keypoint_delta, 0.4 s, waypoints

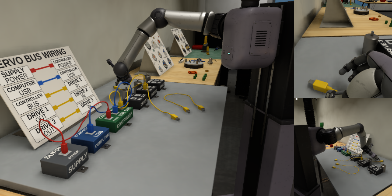R -146 348 1321, -50 69 53, 73 0 68, 21, tips 12 16 104, 13 63 105, 5 37 62, -8 34 55. Base. Camera 1209, 0 31 95, 100 0 0

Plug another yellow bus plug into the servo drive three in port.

R486519523489499484490500496t500500500i500499500m500500500r500500500 B500500500
